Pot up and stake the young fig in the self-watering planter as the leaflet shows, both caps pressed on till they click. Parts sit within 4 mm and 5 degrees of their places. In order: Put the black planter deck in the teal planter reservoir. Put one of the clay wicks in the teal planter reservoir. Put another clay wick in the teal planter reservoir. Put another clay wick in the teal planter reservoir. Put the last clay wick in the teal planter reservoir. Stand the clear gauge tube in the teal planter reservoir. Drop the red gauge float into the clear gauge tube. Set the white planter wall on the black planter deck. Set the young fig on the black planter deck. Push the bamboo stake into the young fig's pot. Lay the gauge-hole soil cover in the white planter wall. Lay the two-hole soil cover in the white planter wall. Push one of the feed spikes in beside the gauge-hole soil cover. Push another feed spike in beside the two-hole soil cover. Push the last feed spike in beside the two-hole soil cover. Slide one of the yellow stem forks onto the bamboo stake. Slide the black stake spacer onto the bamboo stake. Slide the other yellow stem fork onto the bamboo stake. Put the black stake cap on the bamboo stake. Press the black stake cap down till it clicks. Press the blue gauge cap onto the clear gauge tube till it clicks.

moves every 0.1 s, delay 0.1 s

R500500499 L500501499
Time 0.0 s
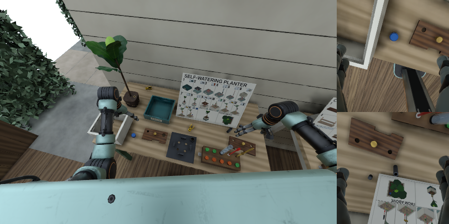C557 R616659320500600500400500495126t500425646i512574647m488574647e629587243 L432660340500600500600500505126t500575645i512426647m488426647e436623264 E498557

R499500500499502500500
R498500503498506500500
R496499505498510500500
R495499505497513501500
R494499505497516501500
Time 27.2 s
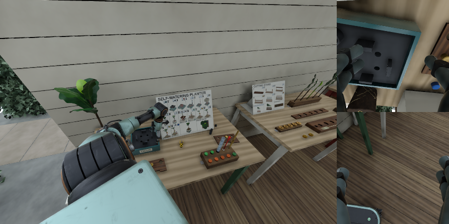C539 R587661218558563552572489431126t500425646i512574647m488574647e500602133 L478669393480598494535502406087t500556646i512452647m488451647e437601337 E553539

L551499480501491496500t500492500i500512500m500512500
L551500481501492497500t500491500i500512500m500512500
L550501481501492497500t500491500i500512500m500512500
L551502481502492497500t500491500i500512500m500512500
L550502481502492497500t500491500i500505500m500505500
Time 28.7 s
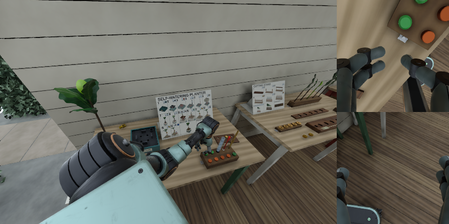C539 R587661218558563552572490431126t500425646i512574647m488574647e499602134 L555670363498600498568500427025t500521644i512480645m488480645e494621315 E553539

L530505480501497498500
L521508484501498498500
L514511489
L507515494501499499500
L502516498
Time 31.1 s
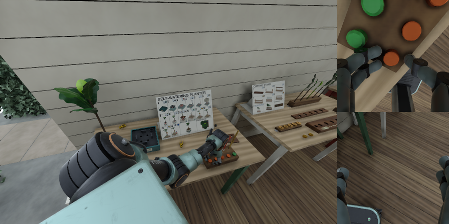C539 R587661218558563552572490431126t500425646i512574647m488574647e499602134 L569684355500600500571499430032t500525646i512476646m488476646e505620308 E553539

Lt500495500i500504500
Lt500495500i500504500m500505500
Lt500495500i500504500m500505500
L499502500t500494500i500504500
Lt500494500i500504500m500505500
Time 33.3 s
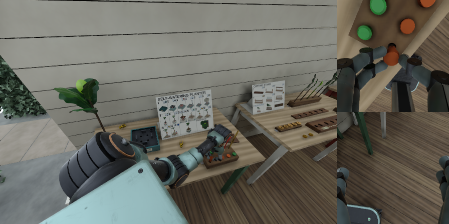C539 R587661218558563552572490431126t500425646i512574647m488574647e499602134 L568674354500600500571499430015t500516645i512483646m488485646e504620307 E553539

L483489508
L474494512
L466497516499501500500
L460498520
L455498525500501501500
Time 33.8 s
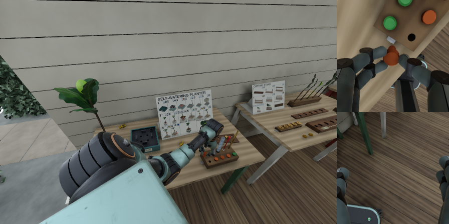C539 R587661218558563552572490431126t500425646i512574647m488574647e499602134 L556669360501600499572499430015t500516645i512483646m488485646e496622311 E553539

L453498527
L451498529500501500500
L450498529
L451496529
L452495529
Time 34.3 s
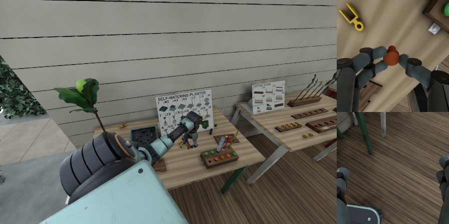C539 R587661218558563552572490432126t500425646i512574647m488574647e499602133 L531667375500600499571499429015t500516645i512483646m488485646e474622322 E553539

L453495528
L452495528
L451495528500499501500
L451495527500498500500
L450494526500497500500
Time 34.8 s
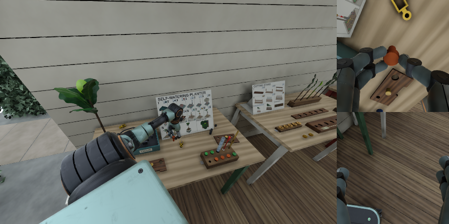C539 R587661218558563552572490432126t500425646i512574647m488574647e500602133 L507664389500600499571500430015t500516645i512483646m488485646e452611334 E553539

L450494524500496500500
L450495522500496500500
L448496521500496500500
L447497519500496500500
L446499517500495500500
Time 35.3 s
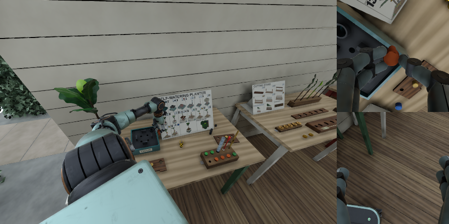C539 R587661218558563552572490432126t500425646i512574647m488574647e500602133 L480662402500600499576499435015t500516645i512483646m488485646e433594340 E553539

L447502513500494500500
L448503510501494500500
L452505507501494501500
L458507505500494501500
L468510502500495500500
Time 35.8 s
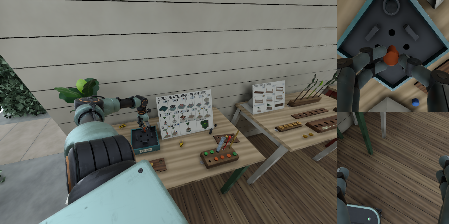C539 R587661218558563552572490431126t500425646i512574647m488574647e500602133 L453663407500600500582500443015t500516645i512483646m488485646e422572343 E553539

L475512500500496500500
L485516499500497500500
L495521499
L501521499
L501518499
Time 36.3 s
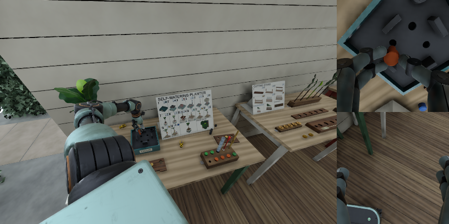C539 R587661218558563552572490431126t500425646i512574647m488574647e500602133 L444671408500600499585499448015t500516645i512483646m488485646e421576341 E553539

L501511500
hold
hold
hold
L500500499
hold
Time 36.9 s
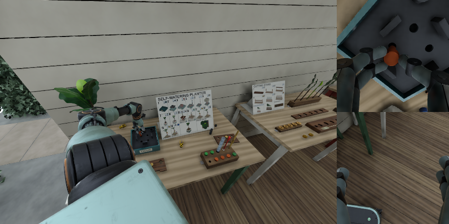C539 R587661218558563552572490431126t500425646i512574647m488574647e500602133 L445675408500600499585500448015t500516645i512483646m488485646e423583339 E553539

L500501500
L500502500
L500504500t500493498m500507498
L500506499
L501508499
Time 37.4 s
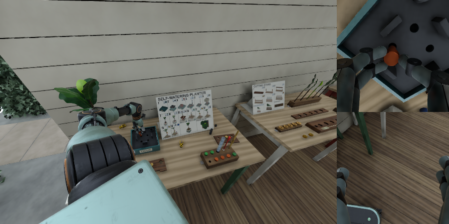C539 R587661218558563552572490431126t500425646i512574647m488574647e500602133 L444675408500600500585500448015t500516645i512483646m488485646e423584339 E553539

L501509499
L501512500
L500516500
L500516499
L500513499
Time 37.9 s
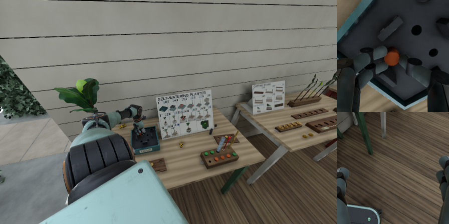C539 R587661218558563552572490431126t500425646i512574647m488574647e500602133 L445681408500600499585500448015t500517646i512484646m488486646e426590338 E553539

L501508499
hold
hold
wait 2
Lt500496499i500503499m500503499
L499501499t500501500i500501500m500501500
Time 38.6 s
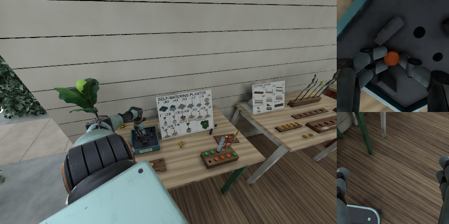C539 R587661218558563552572490431126t500425646i512574647m488574647e500602133 L445684408500600500585500448015t500517646i512484646m488486646e428593338 E553539

Lt500502500i500499500m500499500
L500500500t500503500i500497500m500497500
L500494500t500504500i500496500m500496500
L500486500t500507500i500492500m500492500
L500480500t500505500i500495500
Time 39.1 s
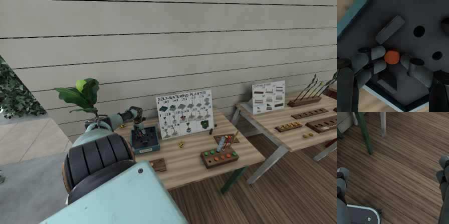C539 R587661218558563552572490431126t500425646i512574647m488574647e499602133 L444682407500600500585500448023t500521646i512480646m488482647e428592338 E553539

L501480499
L505480498
L510482495m500499500
L518486490499501501500
L527490485498502501500
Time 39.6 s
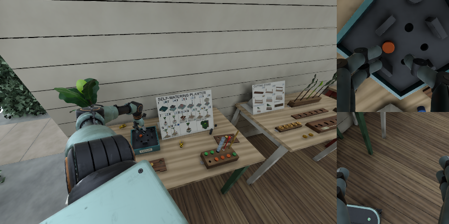C539 R587661218558563552572489431126t500425646i512574647m488574647e500602133 L447672406499600500585500448032t500525646i512476646m488476647e422580340 E553539

L535494481497503501500
L541497478497503502500
L545499476497504501500
L548501475498506501500
L550502475498507501500
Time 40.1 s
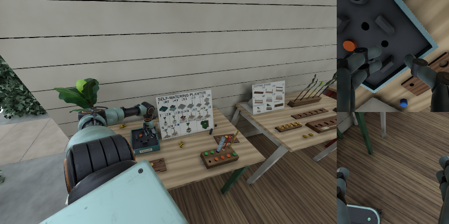C539 R587661218558563552572489431126t500425646i512574647m488574647e499602133 L467670396497600495582500442032t500525646i512476646m488476647e423583340 E553539

L550503476498507501500
L549503477498508500500
L550503477498509500500
L550503479499509500500
L552503479500510500500
